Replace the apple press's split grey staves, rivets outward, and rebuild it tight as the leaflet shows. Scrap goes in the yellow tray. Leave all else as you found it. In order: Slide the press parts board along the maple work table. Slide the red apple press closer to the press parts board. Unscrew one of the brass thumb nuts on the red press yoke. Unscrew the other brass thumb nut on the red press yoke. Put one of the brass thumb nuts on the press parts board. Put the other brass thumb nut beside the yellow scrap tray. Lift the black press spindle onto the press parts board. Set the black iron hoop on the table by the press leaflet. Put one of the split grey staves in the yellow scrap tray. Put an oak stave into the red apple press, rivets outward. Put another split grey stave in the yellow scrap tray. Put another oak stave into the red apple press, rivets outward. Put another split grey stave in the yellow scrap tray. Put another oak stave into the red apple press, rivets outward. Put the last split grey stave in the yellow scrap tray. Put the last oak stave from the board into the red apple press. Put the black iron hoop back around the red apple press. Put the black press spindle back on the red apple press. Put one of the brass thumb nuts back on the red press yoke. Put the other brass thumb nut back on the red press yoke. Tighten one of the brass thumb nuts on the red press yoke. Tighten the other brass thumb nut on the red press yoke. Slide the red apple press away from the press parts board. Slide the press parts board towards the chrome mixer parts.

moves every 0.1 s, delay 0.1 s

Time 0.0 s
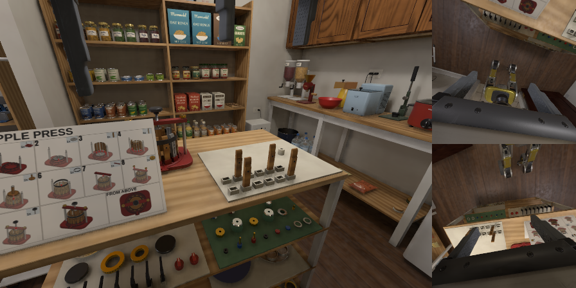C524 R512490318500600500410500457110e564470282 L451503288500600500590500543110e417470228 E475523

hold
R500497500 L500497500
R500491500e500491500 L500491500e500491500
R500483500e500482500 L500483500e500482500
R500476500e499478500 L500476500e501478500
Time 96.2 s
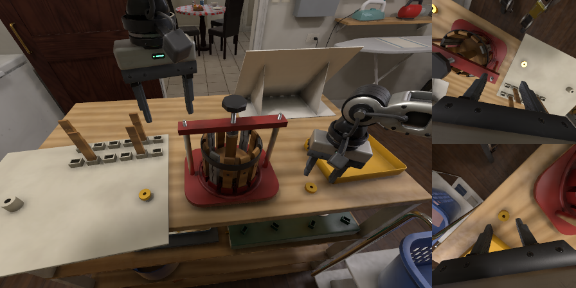C544 R563597323500600500407500538050e611526271 L475548326500600500406500467069e409496298 E505544

L549487518501510500506
L548491517501510500500
L540495514501508500500
L528501510501505499500
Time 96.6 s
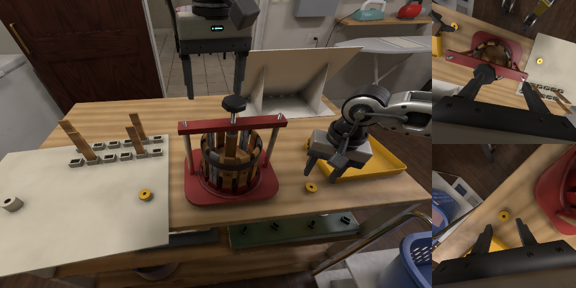C544 R563597323500600500407500538050e611526271 L497542333499600500402499483081e432494305 E505544

L515504507500503499500
L505504504
L501503501
L499502500501500500500
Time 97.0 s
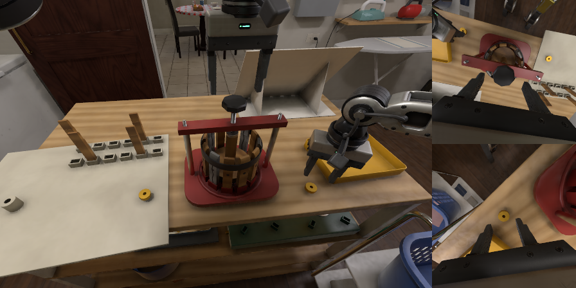C544 R563597323500600500407500538050e611526271 L505542336500600499401500488081e441496306 E505544

hold
hold
hold
L500503500
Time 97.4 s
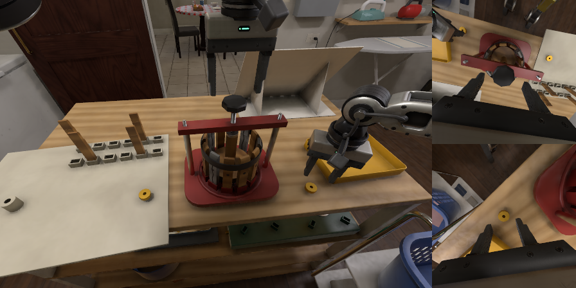C544 R563597323500600500407500538050e611526271 L505543336500600500401500488081e440496306 E505544

L500507500
L500513500
L501517501
L500519501500499500500
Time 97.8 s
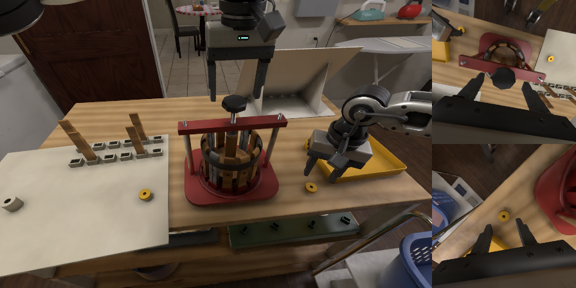C544 R563597323500600500407500538050e611526271 L505547336500600500401500488081e440497306 E505544

L500519500
L500515500e499503501
L500509501
hold
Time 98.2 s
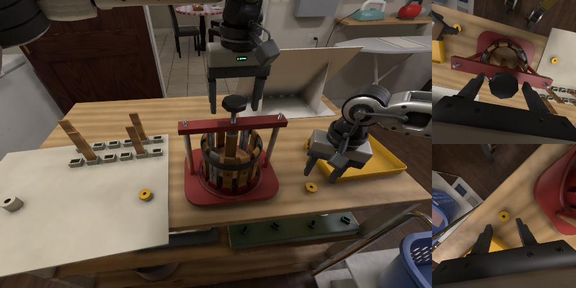C544 R563597323500600500407500538050e612526271 L505554337500600500401500487081e439500308 E505544

L500501500
L500500500500500500460
L500500500500500500460
L500500500500500500460
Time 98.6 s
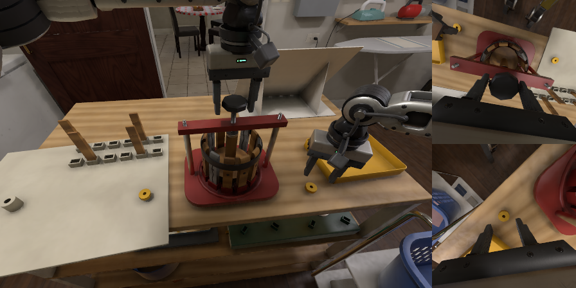C544 R563597323500600500407500538050e612526271 L505555337500600500401500487063e439500308 E505544

L500500500500500500490
L500500500500500500490
L500500500500500500490
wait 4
L500496500
L500491500
L500481500
L500474499
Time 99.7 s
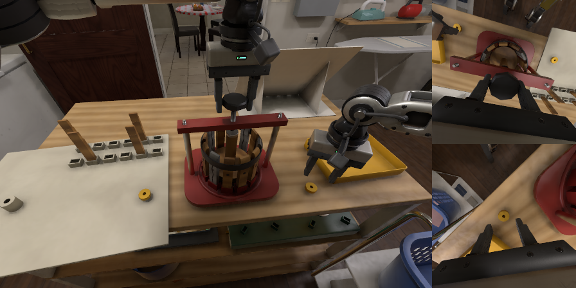C544 R563597323500600500407500538050e611526271 L505553337500600500401500487055e439499307 E505544

L498471500
L494473503500502499500
L484480507500507499500
L473488512500512500500
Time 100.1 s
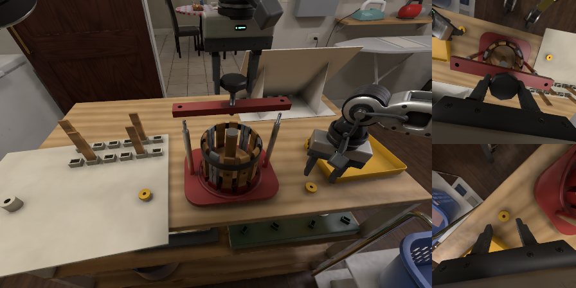C544 R563597323500600500407500538050e611526271 L503542338500600500400500490055e439495306 E505544

L466494515500519500500
L463497516500524500500
L461498517500526500500
L461498517500527500500
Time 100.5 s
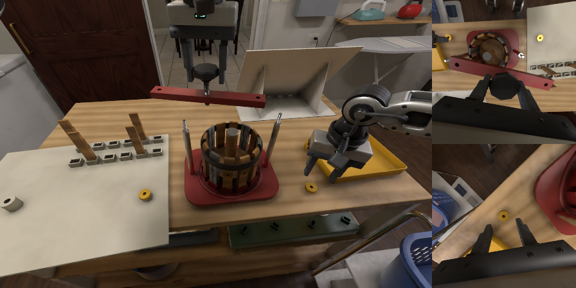C544 R563597323500600500407500538050e612526271 L488540344500600500402500521055e430497305 E505544

L461498517500527500500
L462498517500527500500
L462498517501527500500
L462499516501527500500
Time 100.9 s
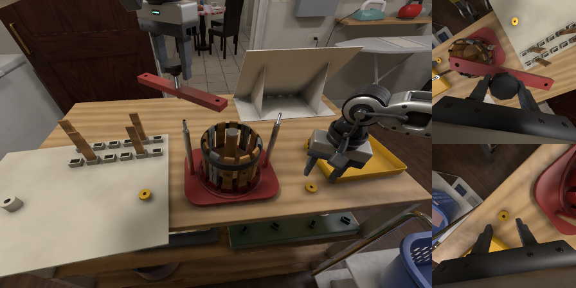C544 R563597323500600500407500538050e612526271 L471540352501600500419501559055e420500305 E505544

L463501516500527500500
L465505515500527500500
L471514512500527500500
L477523510500526500500e488511498
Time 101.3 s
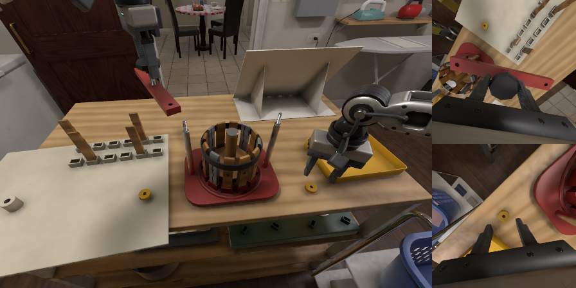C544 R563597323500600500407500538050e612526271 L455543359501600500450500587055e413504304 E505544

L481531508500522500500e489513499
L484534507500517501500e490515499
L488530505500510500500
L492522503500505500500
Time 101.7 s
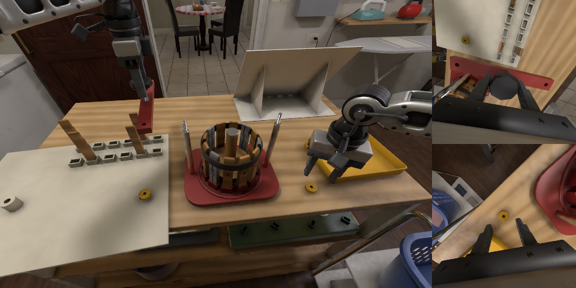C544 R563597323500600500407500538050e612526271 L447558363500600500479500598055e408511303 E505544

L496511501
L500503500
hold
hold
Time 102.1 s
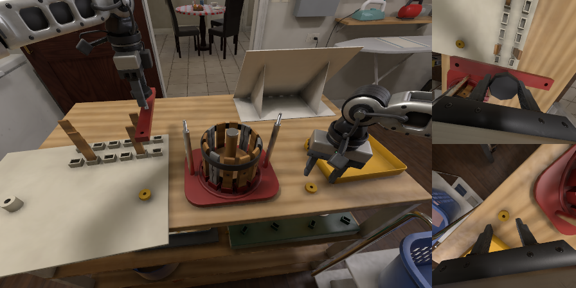C544 R563597323500600500407500538050e612526271 L445563364500600500482500598055e406514303 E505544

hold
hold
L500497499
hold
L500497499
hold
L501497499
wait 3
L501501500501500500500
L501506500
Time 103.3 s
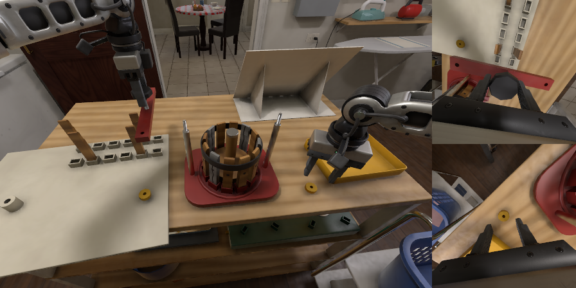C544 R563597323500600500407500538050e612526271 L445563363500600500481500598055e406514303 E505544

L501516499501499499500
L501525499
L501532500
L501536500
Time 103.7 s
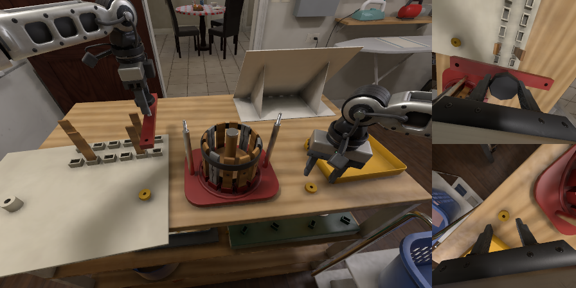C544 R563597323500600500407500538050e611526271 L446569363501600501481499598055e404517303 E505544

L501538500
L500536499
L500528499
L500519499
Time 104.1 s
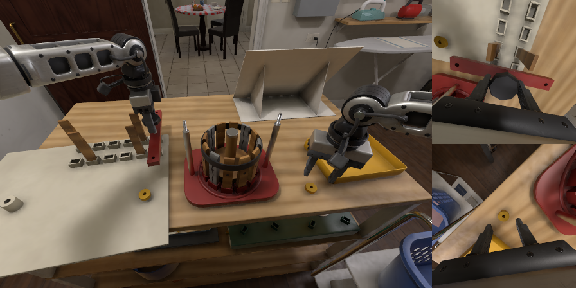C544 R563597323500600500407500538050e612526271 L446588364501600501481499598055e405525304 E505544

L500510500
L500505500
hold
hold
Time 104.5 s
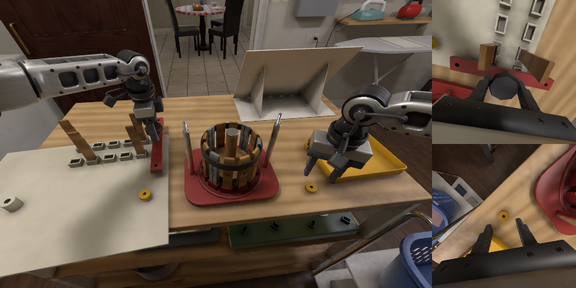C544 R563597323500600500407500538050e612526271 L446595364501600501481499598055e405528304 E505544

hold
L500500499500500500527
hold
hold
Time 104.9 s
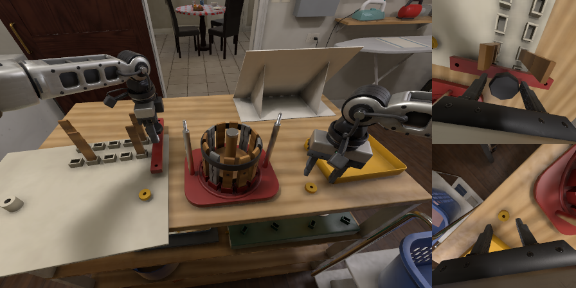C544 R563597323500600500407500538050e612526271 L446595364501600501481499598070e405528304 E505544

hold
L500499500
L500495500
L500488500
L500481500
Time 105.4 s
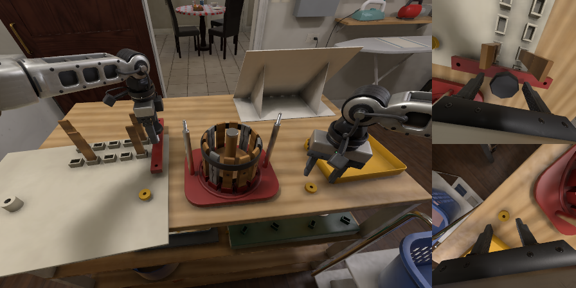C544 R563597323500600500407500538050e611526271 L446594364501600501481499598082e405528304 E505544

R497497500500502500500 L504478499500497500500
R492493499500504500500 L510478499500490500500
R482486499500508500500 L519479499500480500500e511486505
R472477499500513500500e488486514 L530482498500470500500
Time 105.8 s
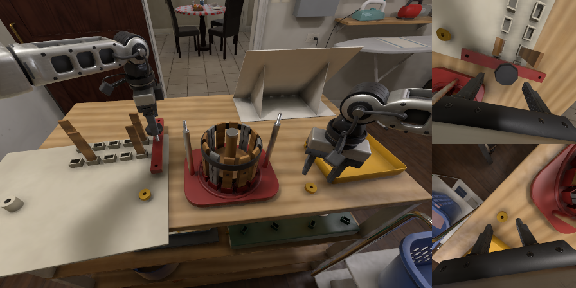C544 R562595322500600500409500540050e611526272 L448585363501600501474499597082e405524304 E505544

R465471498500517500500e485485517 L537483497500463500500
R462469498500519500500e481484519 L540484496499459500500
R460469498499519500495 L541485497499457500492
R460468498499519500500 L542486497500457500500
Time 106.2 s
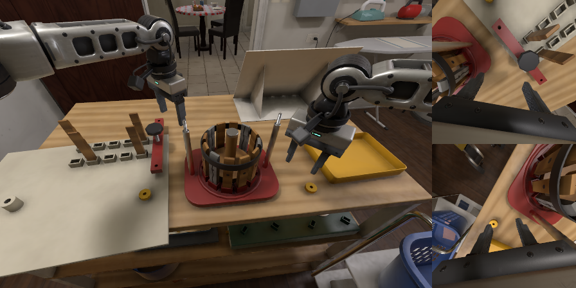C544 R545582322500600500423500564050e605520279 L466576362500600501423499564082e415518308 E505544

R459470498500519501487 L542485497500457500460
R457475498501519501500 L541484496500457500460
R456481497500519500479 L540485496500459499460
R456487497500518500500 L538488497500461499460
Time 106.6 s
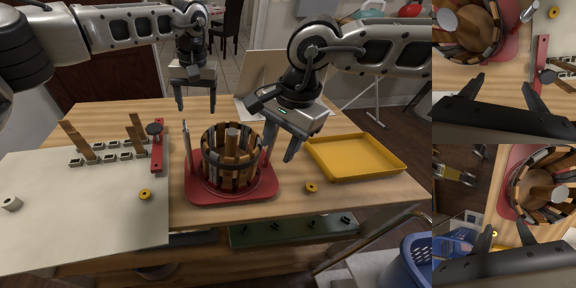C544 R526570321500600500445500583045e593513288 L484569360499600501400499504065e429515311 E505544

R463493498500514500500 L531493498500468499460
R476499499500510501500 L520499499500479500460
R487503500500505501500 L510503499500489500500
R495504500 L504504500
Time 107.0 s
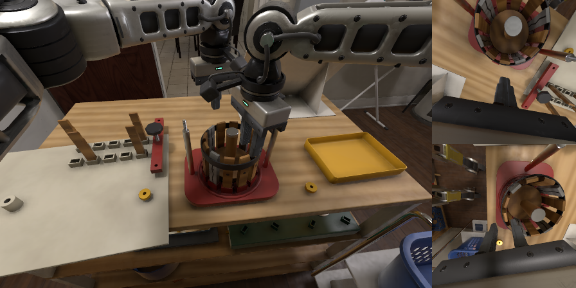C544 R513567320500600500462500592029e580509294 L495567360500600501407500464000e441513312 E505544

R499502500500500500500 L501502500500499500500
hold
L500500500
hold
hold
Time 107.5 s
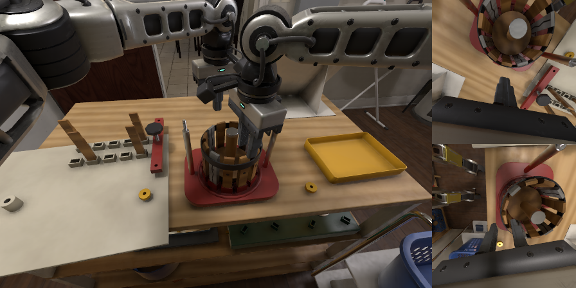C544 R512568320500600500462500592029e579510294 L496568360500600501408500462000e442513312 E505544

hold
hold
L499501500
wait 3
R500507500 L500506500
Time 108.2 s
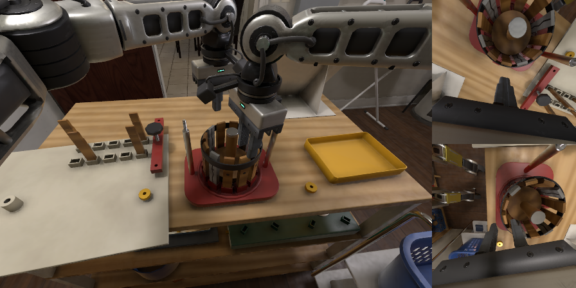C544 R512568320500600500462500592029e579510294 L496568360500600501408500462000e442514312 E505544

R500514500 L500513500
R500520500e500507502 L501520501
R500523499500500500497e500507502 L501524500
R500522500 L501522499499501499500
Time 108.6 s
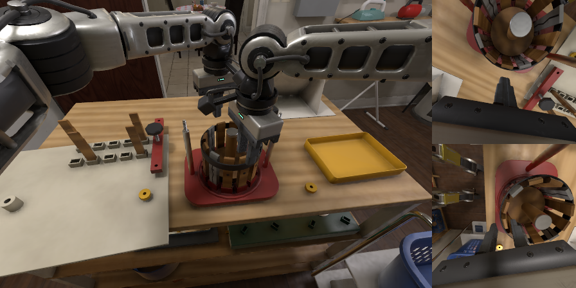C544 R512575320500600500462500592029e579512295 L496575360500600500408500462000e442516312 E505544

R500519501500501500494 L501518497
R500510502 L502510496500500500500
R499503502 L502504494
R499500503 L502500494
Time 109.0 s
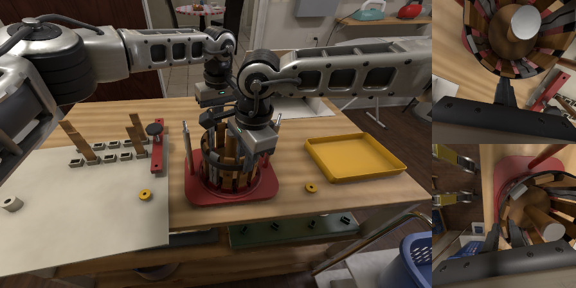C544 R512582320500600500463500593021e579516296 L497582358500600500407500462000e441520313 E505544

R499499502 L501499496
R500495502501500500497 L502494497
R500489502 L502489498
R499484502 L503485497
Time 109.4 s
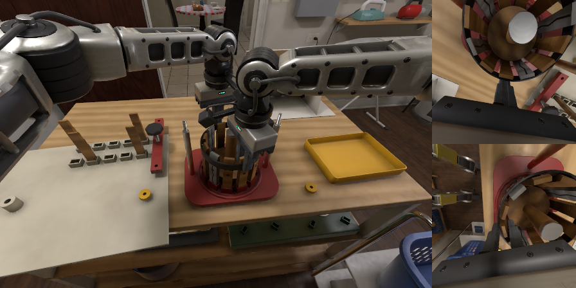C544 R512580320501600500462500593020e579516296 L497580357500600501408500462000e440519313 E505544

R499482502 L503483497
R499484502 L502485497
R499488502500500501490 L502488497
R500493500
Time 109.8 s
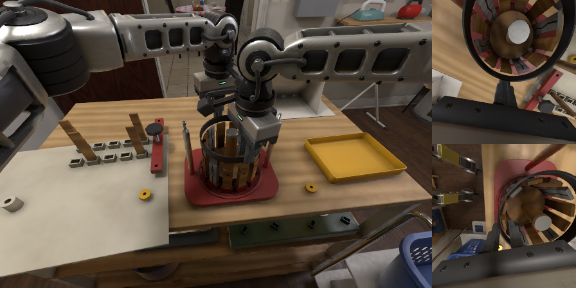C544 R512574320501600499462501593011e579513295 L496574358500600501408500462000e440516312 E505544

R501496500501500500489
R501498499 L504499495
R500498500
R500499501
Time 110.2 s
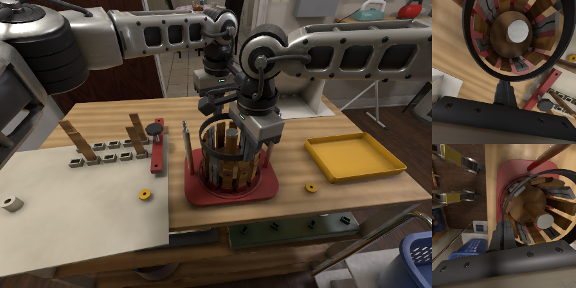C544 R513573319501600499462501592003e580512295 L496573358500600501408500462000e440516312 E505544

hold
hold
L501499500
R500497502 L500498503
R500491501 L498497508
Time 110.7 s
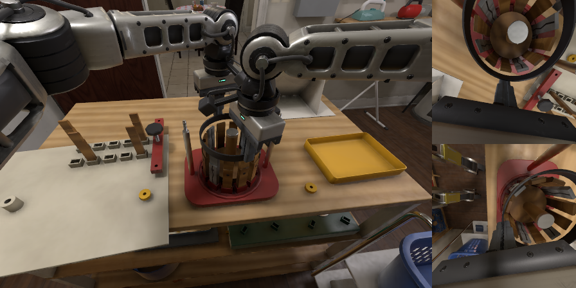C544 R513573319500600500462500593003e580512295 L497573358500600500407500462000e441516312 E505544

R499482499 L495496511
R499470499 L495492512
R501461500 L495488512
R507462506 L496487511
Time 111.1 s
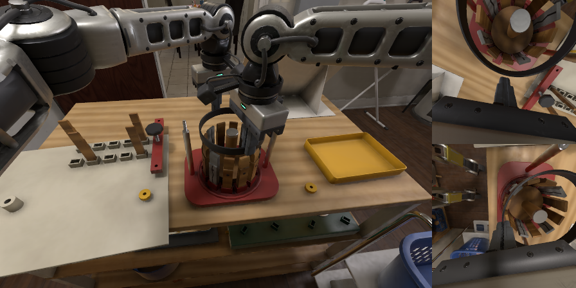C544 R513566319501600499462501593003e580509294 L495571362500600499407500462000e443516312 E505544

R515470513 L495490508
R525483522 L491495501
R533493530e514501493 L483498493
R537499533501500500500e513503494 L468499486
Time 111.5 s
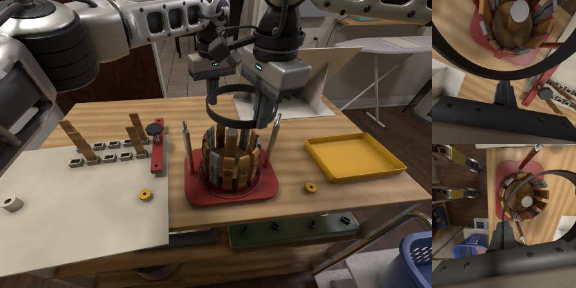C544 R519553324500600499462501593003e582504291 L492567365500600500407500462000e443514312 E505544

R538499534e511504495 L456499480
R538499534e508505497 L449499476
R538499535e503504500 L447499474
R538501535 L446499474
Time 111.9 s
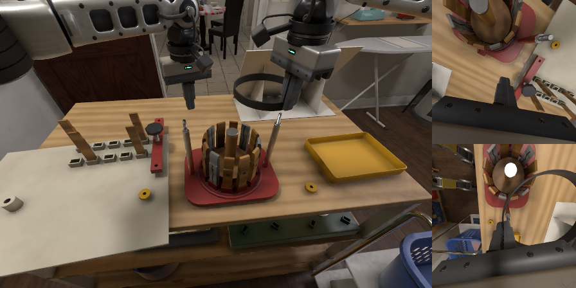C544 R536552339500600499462501592003e587506289 L475566357500600500407500462000e421512309 E505544

R537503533 L445499474e447499473
R534507531 L445499474e451498469
R530513527 L446499474e455502467
R521525519 L447499475
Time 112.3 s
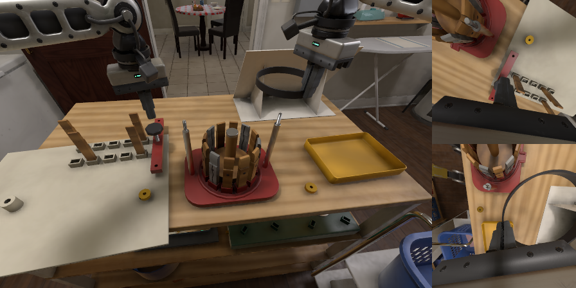C544 R552554354500600499462501593003e586509291 L451566346500600501407501462000e397511297 E505544

R511536512 L450499476
R504544506 L462499482
R501548502 L475499488
R500550500 L488500494
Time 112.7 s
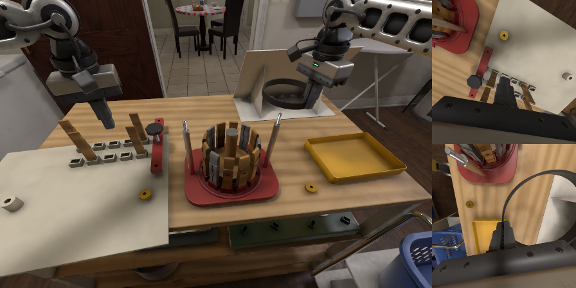C544 R558566360500600500462501593003e585516293 L432565337501600500407501462000e382514283 E505544

R500550500
R500550500
R499549500
R499544500
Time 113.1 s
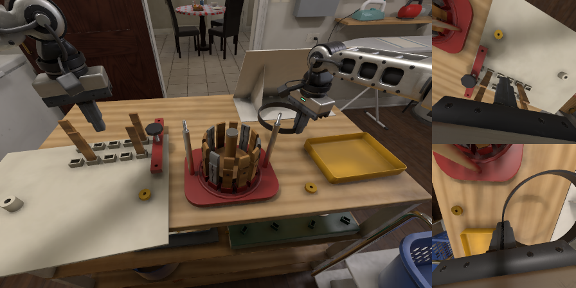C544 R559591360500600500462501593003e586527294 L428565334500600500407500462000e380515280 E505544

R500538500
R500529500
R500519500
R500509501
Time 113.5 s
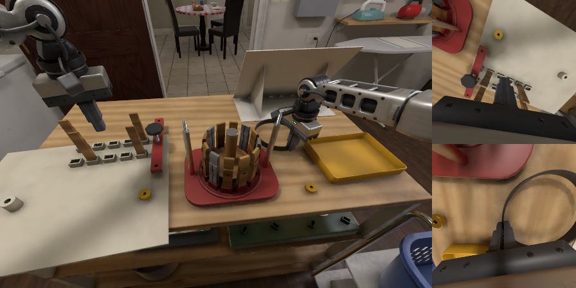C544 R558609359500600500462501593003e583536294 L428565334500600500407500462000e380515281 E505544

R500504500
hold
hold
hold
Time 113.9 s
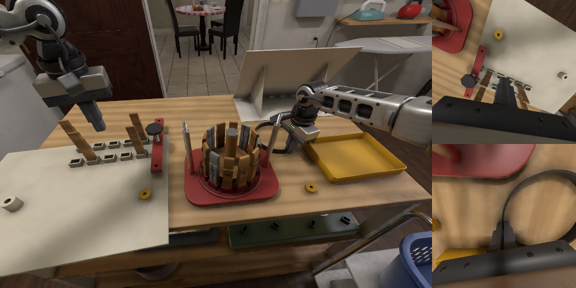C544 R559612360500600500462500593003e583537294 L428565334500600500407500462000e380515281 E505544

R500501500500500500525
hold
hold
hold
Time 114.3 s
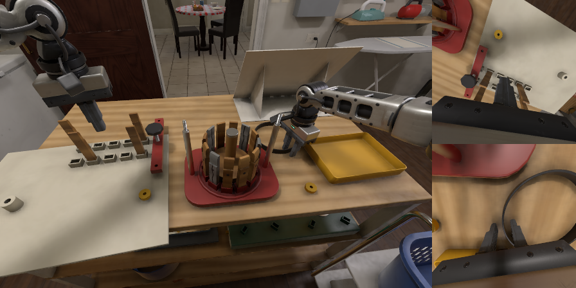C544 R559612360500600500462500593028e583538294 L428565334500600500407500462000e380515281 E505544

R500498500
R500490500
R500480500500500500504
R500465500
R500452500500500500503
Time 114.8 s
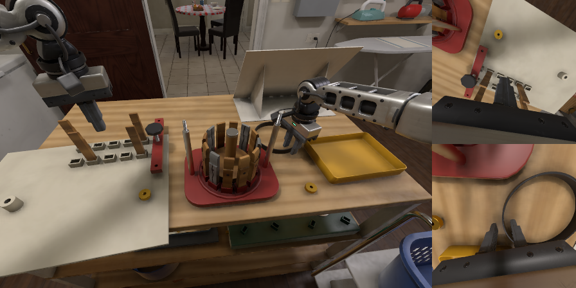C544 R558607360500600500462500593032e584535294 L428565334500600500407500462000e380515281 E505544

R500444500
R499443500500499500500e502471499
R495447499499496500500e497472500
R488454497499494499500
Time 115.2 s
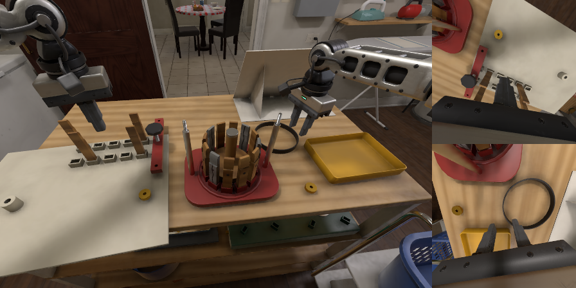C544 R558584360500600501462499592035e587524293 L428565334500600500407500462000e380515281 E505544

R473468495500491500500
R459481493500489500500
R449490491500489500500
R444494490500489500500
